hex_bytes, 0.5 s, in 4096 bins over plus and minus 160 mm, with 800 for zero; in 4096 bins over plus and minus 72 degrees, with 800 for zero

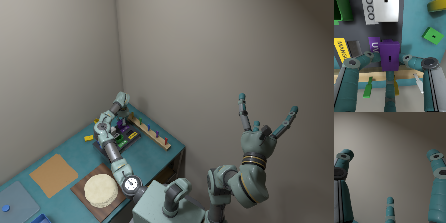R 322 552 482, 32 -18 93, 87 44 -22, 142, tips 0 -82 147, 71 41 147, -71 41 147. L -215 1422 1095, -7 100 2, -97 -8 22, 33, tips 0 25 146, 23 -14 146, -19 -12 146. Base. Camera 1533, 5 76 64, 100 -7 0

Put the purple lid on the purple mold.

8008008008008008000008008008008008008008008008007FB7EC80E809804801DDD80081380A8177F38117EA7F3809800800800
